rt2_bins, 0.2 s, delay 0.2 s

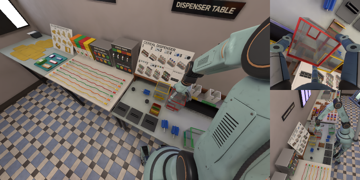R 367 -122 163, -1 0 -100, 53 85 -1, 123, tips 0 -70 147, 60 34 147, -61 34 147. Base. Camera 45 205 721, 58 -4 -81, -7 -100 0

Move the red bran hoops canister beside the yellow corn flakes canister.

0 128 128 123 128 128 128 60 128 128 128 128 128 128 128 128 128 128 128 128
